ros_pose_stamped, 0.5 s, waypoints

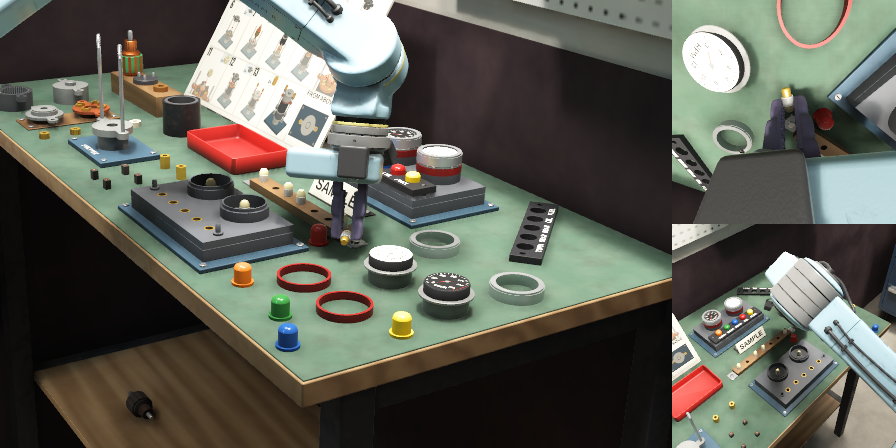R 589 -176 36, -18 -19 -96, -74 68 1, 10. Camera -80 -1145 496, 52 78 -36, 84 -55 3
pose: {position: {x: 0.5893, y: -0.1755, z: 0.0359}, orientation: {x: 0.398, y: -0.908, z: 0.051, w: 0.124}}
gripper: {position: 0.0103}

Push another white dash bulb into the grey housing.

pose: {position: {x: 0.5333, y: -0.1292, z: 0.0776}, orientation: {x: 0.368, y: -0.911, z: -0.074, w: -0.171}}
gripper: {position: 0.0000}
